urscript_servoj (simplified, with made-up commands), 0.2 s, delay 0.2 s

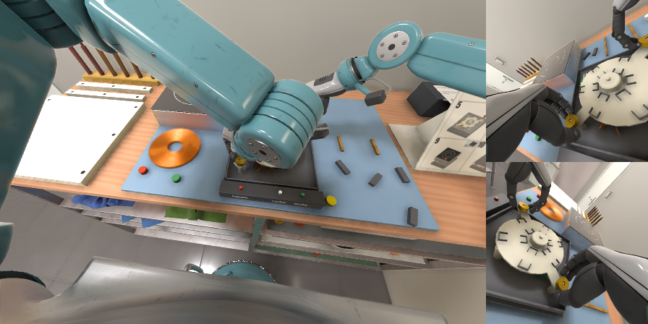R joints 108 40 -95 92 110 -55 -25, 549 -111 77, -1 0 -100, 32 95 0, 29, tips 15 25 125, 24 69 125, 6 69 125. L joints 127 6 -105 122 89 -100 151, 391 43 78, 0 0 -100, -77 -64 0, 29, tips 15 -25 125, 24 -69 126, 7 -69 125. Torso joints 238. Base. Camera 168 9 391, 57 8 -82, 13 -99 0
right: servoj([1.8832, 0.7000, -1.6657, 1.5976, 1.9260, -0.9602, -0.4388])
right: rq_move(178)
right: set_thumb([0.015, 0.025, 0.125])
right: set_index([0.024, 0.069, 0.125])
right: set_middle([0.006, 0.069, 0.125])
left: servoj([2.2177, 0.0961, -1.8251, 2.1304, 1.5557, -1.7391, 2.6406])
left: rq_move(178)
left: set_thumb([0.015, -0.025, 0.125])
left: set_index([0.024, -0.069, 0.126])
left: set_middle([0.007, -0.069, 0.125])
set_torso([0.238])
set_base([0.000, 0.000, 0.0000])

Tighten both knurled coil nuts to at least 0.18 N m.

right: servoj([1.7765, 0.4406, -1.5054, 1.0987, 2.1822, -1.5249, -1.3886])
right: rq_move(208)
right: set_thumb([0.015, 0.032, 0.124])
right: set_index([0.024, 0.065, 0.125])
right: set_middle([0.006, 0.064, 0.125])
left: servoj([2.4203, -0.1287, -2.0838, 1.7732, 2.1500, -1.6101, 3.0270])
left: rq_move(209)
left: set_thumb([0.015, -0.031, 0.125])
left: set_index([0.024, -0.062, 0.126])
left: set_middle([0.007, -0.064, 0.125])
set_base([0.000, 0.000, -0.0005])
